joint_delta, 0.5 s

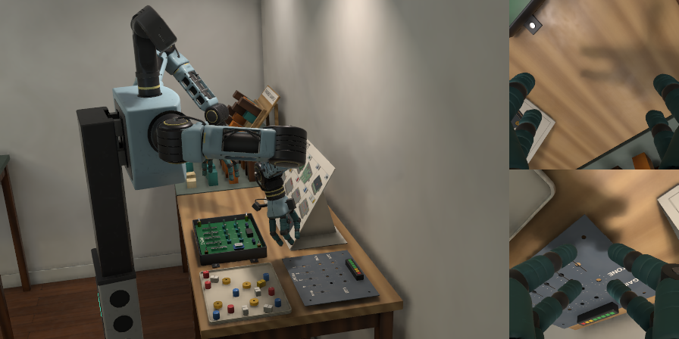R joints 89 28 -121 112 -116 73 -130, 405 -127 85, 18 -21 -96, 74 67 0, 25, tips 18 -22 131, 19 19 130, -19 20 130, -19 -19 130. L joints -26 126 -7 132 94 -42 -2, 327 328 156, 0 0 -100, -65 76 0, 99, tips 19 58 131, 19 -58 131, -19 -58 131, -19 57 131. Torso joints 832. Base. Camera -194 -1650 902, 29 89 -34, 94 -33 -4

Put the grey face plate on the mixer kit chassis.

R468624578235705436418507t500498501i500505501m500505501r500495501 L500501500500499500501499t500500500i500500500m500500500r500501500 B500500500
